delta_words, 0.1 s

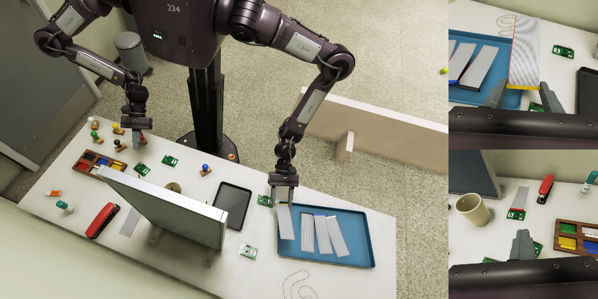R -335 804 474, -6 62 -78, -100 -1 7, 0. L 248 890 272, -3 57 -82, -100 0 4, 54. Base. Camera 1741, 2 87 50, 100 -2 0

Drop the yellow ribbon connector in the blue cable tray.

R right 0 tipaway 0 L right 38 down 11 near 15 tipnear 1 ccw 4 close 14 B500500500
